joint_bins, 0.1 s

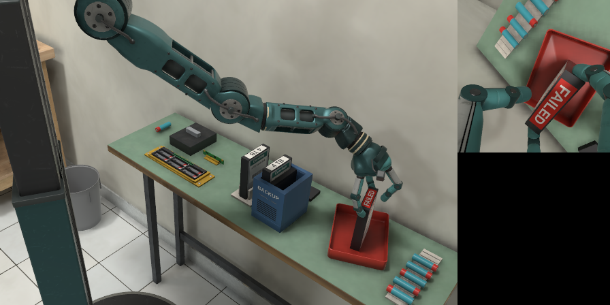R joints 16 45 39 -50 -36 -120, 692 -250 157, 27 -27 -92, -63 68 -38, 77, tips 0 -12 142, 55 31 153, -56 32 153. Torso joints 786. Base. Camera -1 -1007 927, 28 78 -56, 95 -32 3

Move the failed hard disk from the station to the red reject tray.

128 129 127 127 128 129 107 128 128 128 128 128 128 128 128 128 128 128 128 128
